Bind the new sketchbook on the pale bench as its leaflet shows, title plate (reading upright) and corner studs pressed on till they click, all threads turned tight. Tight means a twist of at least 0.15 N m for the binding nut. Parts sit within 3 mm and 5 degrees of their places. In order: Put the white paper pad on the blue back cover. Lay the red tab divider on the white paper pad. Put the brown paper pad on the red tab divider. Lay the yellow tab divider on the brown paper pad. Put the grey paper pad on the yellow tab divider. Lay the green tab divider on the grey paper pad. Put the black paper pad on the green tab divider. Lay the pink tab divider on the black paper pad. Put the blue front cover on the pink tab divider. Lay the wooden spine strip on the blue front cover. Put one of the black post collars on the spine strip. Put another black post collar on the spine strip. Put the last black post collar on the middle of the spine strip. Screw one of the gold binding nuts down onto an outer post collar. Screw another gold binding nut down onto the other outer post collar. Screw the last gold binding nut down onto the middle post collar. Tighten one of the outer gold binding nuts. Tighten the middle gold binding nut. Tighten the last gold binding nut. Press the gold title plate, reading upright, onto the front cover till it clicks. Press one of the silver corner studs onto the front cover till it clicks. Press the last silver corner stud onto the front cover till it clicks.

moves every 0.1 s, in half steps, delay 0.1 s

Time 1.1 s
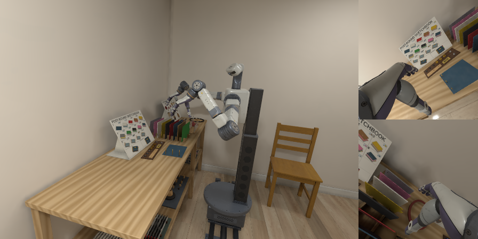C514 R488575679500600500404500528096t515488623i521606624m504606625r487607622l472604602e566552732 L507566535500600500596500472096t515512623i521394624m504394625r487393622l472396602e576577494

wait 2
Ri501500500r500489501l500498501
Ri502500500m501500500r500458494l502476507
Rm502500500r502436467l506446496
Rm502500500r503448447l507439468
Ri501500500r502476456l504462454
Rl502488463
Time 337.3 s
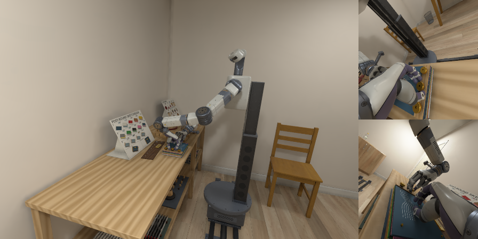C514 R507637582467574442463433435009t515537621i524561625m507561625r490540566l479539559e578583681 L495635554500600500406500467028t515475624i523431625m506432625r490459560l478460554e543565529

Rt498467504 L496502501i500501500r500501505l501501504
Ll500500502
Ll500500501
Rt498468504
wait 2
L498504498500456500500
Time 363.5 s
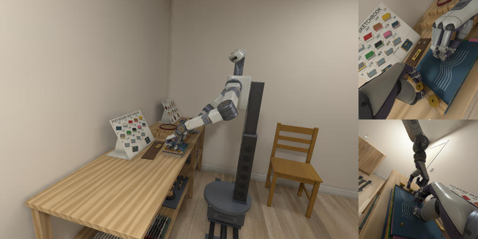C514 R507637582467574442463433435009t516538622i524561625m507561625r490540566l479539559e578583681 L495635555500600500578500437026t515474624i524433626m506433625r490460566l478460559e572549499

L495504497498430500500
L495506495498410500500
L493504495500392500500
L495502497500382500500
Rt499469504 L496502499498380498500
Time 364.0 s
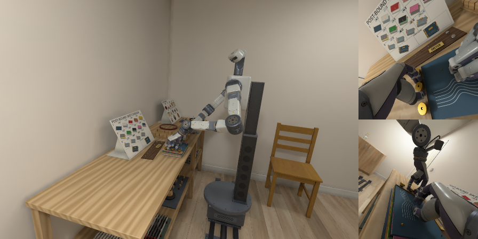C514 R507637582467575442463433435009t515538622i524561625m507561625r490540566l479539559e578583682 L495635555500600501600500499026t515474624i524433626m506433625r490460566l478460559e589575510

L496504501498378498500
L494502501498380498500t500495500i500506500m500505500
L494504503500380498500e441554634
L494504503500380498500t500498500i500506500m500505500
L494502503500378498500t501501500i500506500m500505500
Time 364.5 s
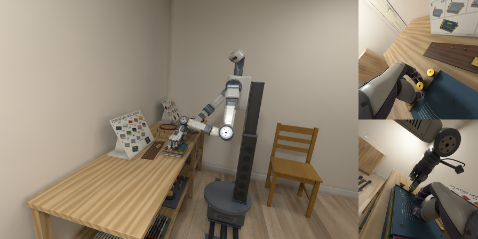C514 R507637582467574442463433435009t516538622i524561625m507561625r490540566l479539559e578583681 L495635554499600501553500585021t514473625i524437626m506436625r490460566l478460559e585597542

L497502505498396498500t501495499i500503499m500502499
R497528507 L497502507498440498500t502480494i498508497m499507497r500499498l500500499
Lt504467487i497514494m499513493r500500497l501500497
L496502503502498498500t505466485i496518492m499516492
L496502501502500498500t504476491i497515494m500512494r500500497
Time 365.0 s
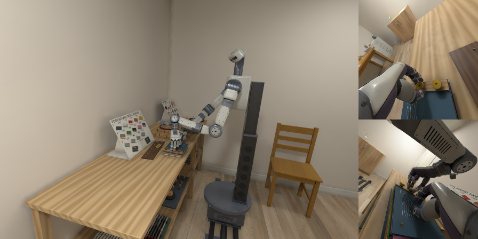C514 R506637582467574442463433435008t516538622i524561625m507561625r490540566l479539559e578583681 L495635554499600499488500599016t514469624i524438626m506438625r490460565l479460558e573600562

L496502501502502498500t504477492m500511495r500500497l500500498
Rt498470504 L496502501500536500500l500500498e523500462
Rt498470505 L494502499500582500500t505473490i498516494m499513494r499500497l500500498
L496502499500612500500l500499498
L496502501500620500500t504475490i498515494m499512494r500500497l500499498e571474376
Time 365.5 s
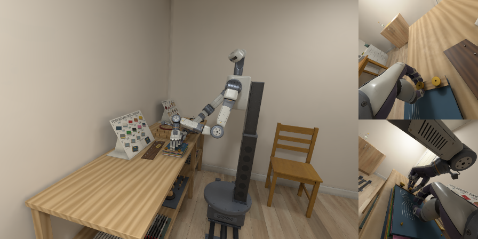C514 R507637582467575442463433435008t516538621i524561625m507561625r490540566l479539559e578583681 L495635554500600500511500599015t514469624i524438625m506439625r490460561l479460554e577600556

Rt497469504 L494502501500622500500r500499497l500499498
Rt497468504 L494502501502620498500t503477491i497514495m500510495l500499498
L494502501502620500500t502475490m500511495
Rt497467504 L494502501502620500500t502477491m500510495r500499499l500499499e508398365
L494502501502618500500
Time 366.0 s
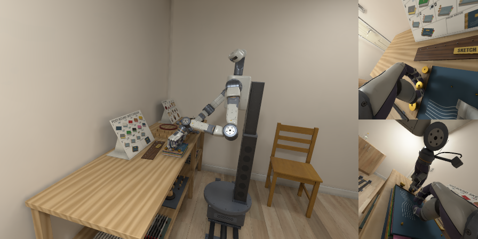C514 R507637582467575442463433435008t516539622i524561625m507561625r490540566l479539559e578583681 L495635554501600499591500541014t515469624i525440625m505439625r490459557l478459551e590588525

Rt497466503 L494502503502618500500t502476491m501511495r500498499
L494502503504602499500t503473489i496515494m501512494
Rt497465503 L496502503504582499500t502475490i496513495m501511495
L496502503502568500500t503472489i496514495m500512495
L496502501502564500500t502476491i497512495m500510495
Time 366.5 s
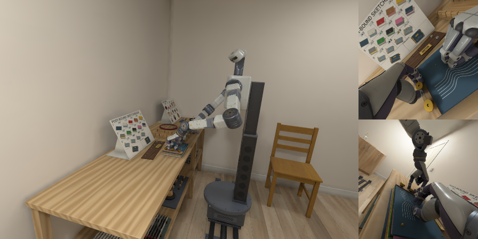C514 R507637582467575442463433435009t515538622i524561625m507561625r490540566l479539559e578583681 L495635554500600499589499454014t515469624i524440625m506439624r490457556l478458551e579557500

L494502499502562500500t503474490i498513495m500511495
Rt498467504 L494502499502562500500t502476491m500510495
L494502501500564500500t502473489i497515494m500511495
L496502503500570500500t501469486i496517493m500513493
L496502503502590498500t502467485i496518493m500514493
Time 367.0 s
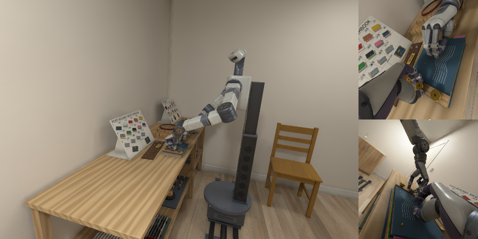C514 R507637582467574442463433435009t515538622i524561625m507561625r490540566l479539559e578583681 L495635554500600499553499415014t516469624i525440625m506440624r490457556l478458551e571552501

Rt498468504 L496502503502608498500
L496502503502620498500
L496502503500622498500t501467485
L496502503500622498500e410512574
L498502502500622498500t500478492i497512496m499510496
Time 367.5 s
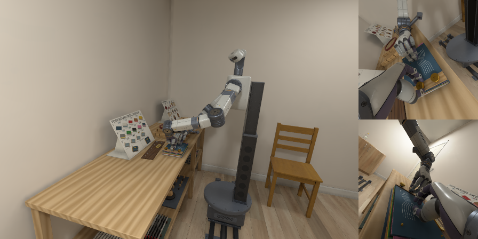C514 R507637582467574442463433435009t516538622i524561625m507561625r490540566l479539559e578583681 L495635554499600500468500405014t516469624i525440625m507439624r490457556l478458551e558563514

Rt498469504 L498502502500624498500t500495499i499503499m500502499
L496502503497610496500t500502500i500499500m500499500
L496502503497568496500t500503500i500496500m501496500
Lt500504500i500496500m500496500
Rt498470505 Lt500503500m500497500
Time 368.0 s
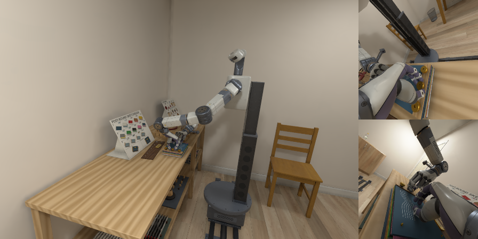C514 R507637582467574442463433435009t516538621i524561625m507561625r490540566l479539559e578583681 L495635555499600500406500465019t516471624i525437626m507437625r490457556l478458551e542563528

hold
Li499498500m500499500r500502503l500500502
Lt499500500r500502506l501502505
Rt498468504 Lm500499500r500501504l500502503
Lr500501503l501502505
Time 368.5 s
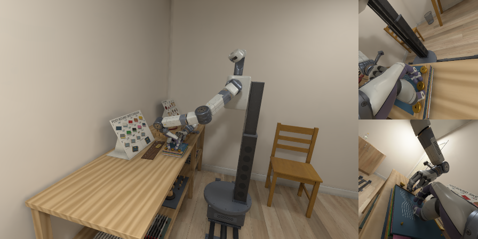C514 R507637583467574442463433435007t516539622i524561625m507561625r490540566l479539559e578583681 L495635555500600500406500467025t516474624i525433626m507434625r490459559l478459553e542563528

Rt497467504 L498504498r500500502l500500503
Rt497466504
L497504496r500500502l500500502
Rt497465503 Lr500500502
hold
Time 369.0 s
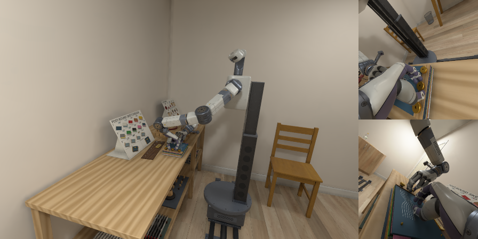C514 R507637582467574442463433435008t516539622i524561625m507561625r490540566l479539559e578583681 L495635555500600500406500467026t515474624i524433626m507433625r490459563l478460558e542563528

Rt497464503 Li499500500r500500502
Ll501500501
L498504498500468500500r500500502
L498504498500424500500e533498461
L497504496500390500500
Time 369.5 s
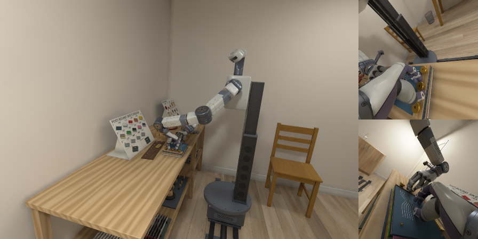C514 R507637582467574442463433435009t516538622i524561625m507561625r490540566l479539559e578583681 L495635554500600500408500462026t515474624i523433626m507433625r490460566l479461560e543564528

L495502497502382502500
L496502499502380502500
L496500499502378500500
L496500499502376500500e582458425
Rt497466504 L496502499500378502500
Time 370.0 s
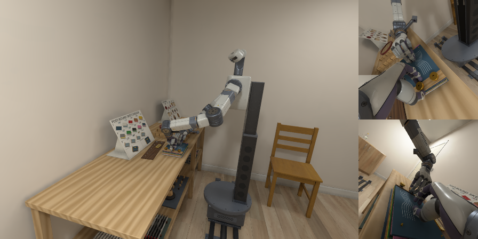C514 R507637582467574442463433435009t516538622i524561625m507561625r490540566l479539559e578583681 L495636554500600499479499402026t515474624i523433626m507433625r490459566l479460560e559562512

L498502498500394502500
L498502500502418502500
L496502501502434502500
L496504501500440500500
L496502501500442500500e510482488
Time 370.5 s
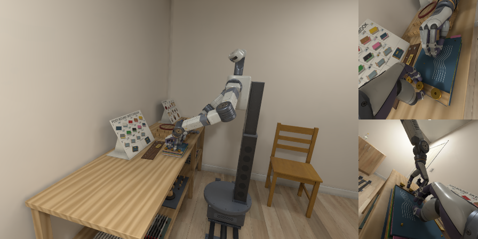C514 R507637582467574442463433435009t515538622i524561625m507561625r490540566l479539559e578583681 L495636554500600499557500418026t515474624i523433626m507433625r490459566l479460560e570550500

L498502502502444500500e528514496
L496502503502444500500e549554505
Rt497465503 L496504501502442500500e563580517
L495504497500432500500
L495504495498412500500m499499501e574628564
